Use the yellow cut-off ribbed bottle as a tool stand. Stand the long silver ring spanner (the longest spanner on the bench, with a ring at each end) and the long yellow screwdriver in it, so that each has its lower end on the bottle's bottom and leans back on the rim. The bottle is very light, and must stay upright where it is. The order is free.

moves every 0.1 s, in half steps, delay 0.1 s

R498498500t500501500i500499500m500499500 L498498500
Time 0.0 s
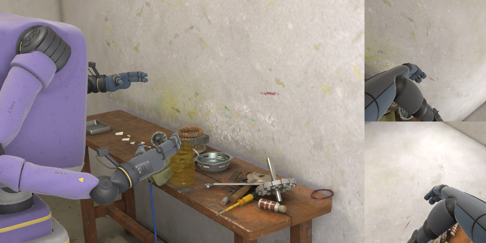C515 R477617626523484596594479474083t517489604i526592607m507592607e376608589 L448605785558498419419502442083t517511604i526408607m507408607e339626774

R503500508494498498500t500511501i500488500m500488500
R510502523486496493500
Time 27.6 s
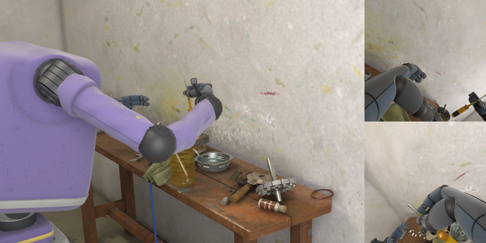C515 R499605718432510572572492569000t517529606i526544606m507544606e476610606 L447628785558499419419502442083t517511604i526408607m507408607e337649777

R504490528502526528500
R504490526502524526500
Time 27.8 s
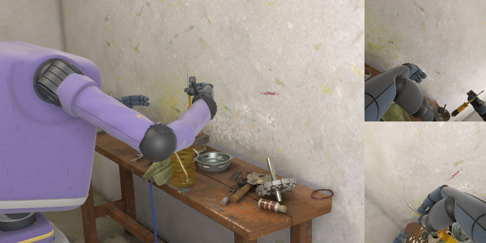C515 R500604722438503579579500562000t517529606i526544606m507544606e477609606 L447628785558498419419502442083t517511604i526408607m507408607e337649777

R504492526502522524500
R503492520501518520500
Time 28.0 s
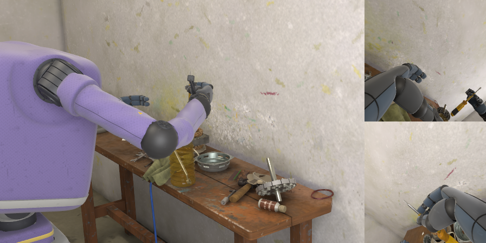C515 R501603725446496584584508554000t517529606i526544606m507544606e478607606 L447628785558498419419502442083t517511604i526408607m507408607e337649777

R501494514501514514500
R500496506499508508500
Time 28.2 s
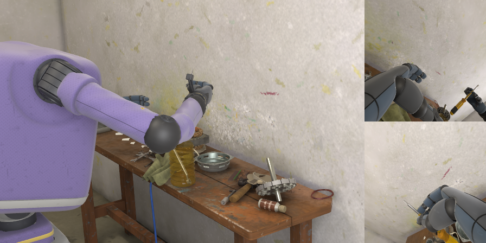C515 R501602727452492588586514548000t517529606i526544606m507544606e480603607 L447628785558498419419502442083t517511604i526408607m507408607e337649777

R498498502
hold
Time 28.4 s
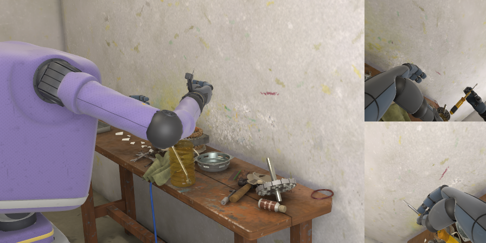C515 R502602728456490589587517545000t517529606i526544606m507544606e482601607 L447628785558498419419502442083t517511604i526408607m507408607e337649777

hold
hold
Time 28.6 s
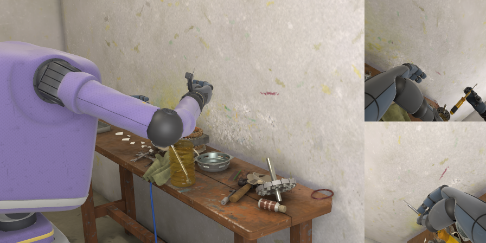C515 R502602728456490589587517545000t517529606i526544606m507544606e482600607 L447628785558498419419502442083t517511604i526408607m507408607e337649777

hold
hold
R496496500
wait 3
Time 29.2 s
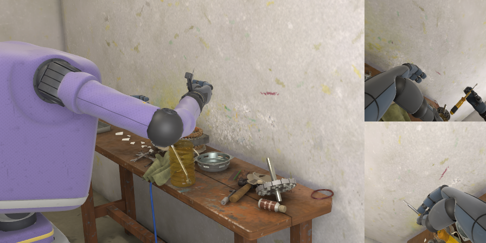C515 R502602728456490589587517545000t517529606i526544606m507544606e482600607 L447628785558498419419502442083t517511604i526408607m507408607e337649777

R486506505499496492500
R473514512495492484500
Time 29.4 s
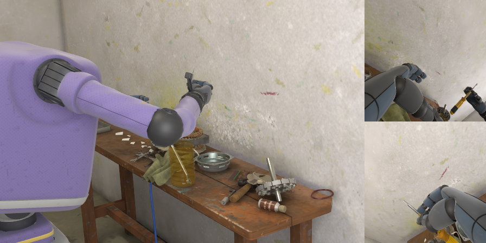C515 R502602728455491589587517545000t517529606i526544606m507544606e482600607 L447628785558498419419502442083t517511604i526408607m507408607e337649777

R463520517494488475500
R457524519492486471500
